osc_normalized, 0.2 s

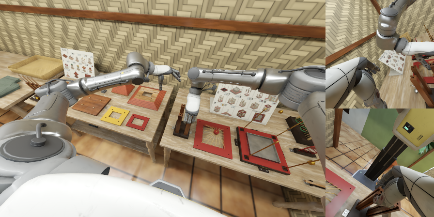R 518 -19 219, 0 0 -100, -100 0 0, 19, tips 16 34 136, 26 69 137, 7 69 137, -11 81 131. L 640 147 332, 22 -26 -94, -60 72 -34, 104, tips 9 10 133, 25 -112 135, 6 -113 135, -11 -113 131. Base. Camera 130 26 733, 61 20 -77, 31 -95 0

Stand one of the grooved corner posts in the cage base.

[0.000, 0.000, 0.000, 0.000, 0.000, 0.000, 0.94, 0.008, 0.051, -0.019, 0.000, -0.019, -0.008, 0.000, 0.000, 0.000, 0.000, 0.000, 0.000, 0.000, 0.000, 0.000, 0.000, 0.000, 0.000, -1.00, 0.000, 0.000, 0.000, 0.000, 0.000, 0.000, 0.000, 0.000, 0.000, 0.000, 0.000, 0.000, 0.000, 0.000, 0.000]
